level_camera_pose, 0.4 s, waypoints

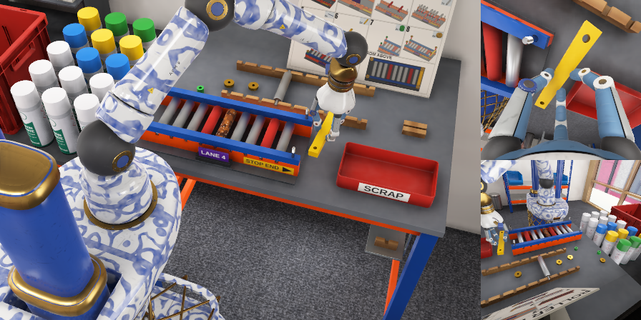R 208 987 974, -8 100 4, 90 9 -42, 31, tips 0 -21 153, 21 13 148, -21 13 148. Base. Camera 1077, -1 75 66, 100 1 0
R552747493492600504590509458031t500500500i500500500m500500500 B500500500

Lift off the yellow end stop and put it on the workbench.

R554761493490599506588512454017t500534484i486475488m513477489
